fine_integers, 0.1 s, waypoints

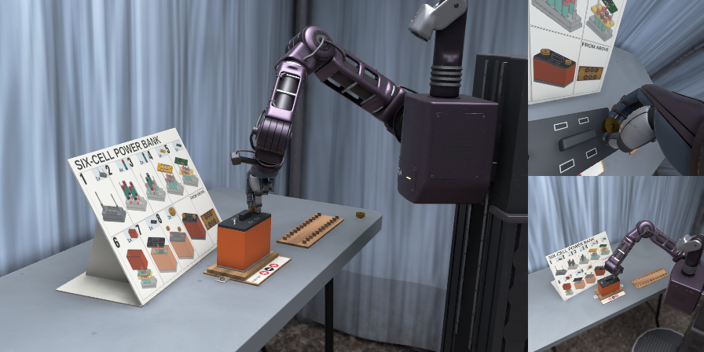R 451 -18 123, 0 0 -100, 14 -99 0, 18, tips 12 24 104, 20 55 105, 5 53 106, -8 34 48, -18 34 44. Base. Camera 561 1273 505, -10 -97 -23, -100 9 3
45059,-1797,12341,-31330,-2188,41,1768,1202,2370,10434,1960,5451,10549,471,5344,10555,-790,3441,4828,-1794,3426,4365,0,0,0

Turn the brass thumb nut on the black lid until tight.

45030,-1797,12368,-31395,-82,49,409,1256,2515,10386,1960,5400,10499,471,5293,10505,-806,3371,4936,-1734,3347,4405,4,-46,4
